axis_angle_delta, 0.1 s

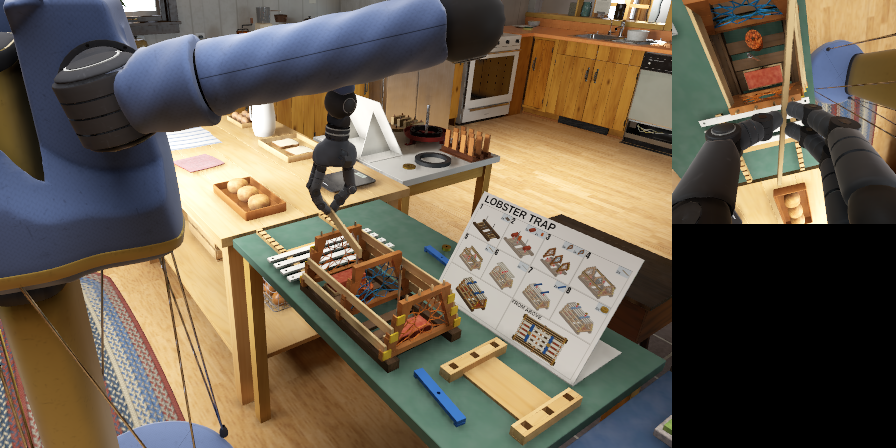R 554 -15 1022, -10 0 -100, -99 7 10, 1, tips 0 -12 176, 15 11 178, -15 11 178. Camera 96 -1127 1575, 35 82 -45, 92 -39 1

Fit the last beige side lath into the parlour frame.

position: -1.1 -6.1 -0.1; rotation: -0.04 -0.06 1.00 12.5; gripper: 0.0; thumb: 0.0 2.3 -1.2; index: 0.0 -1.8 -0.8; middle: 0.0 -1.9 -0.8
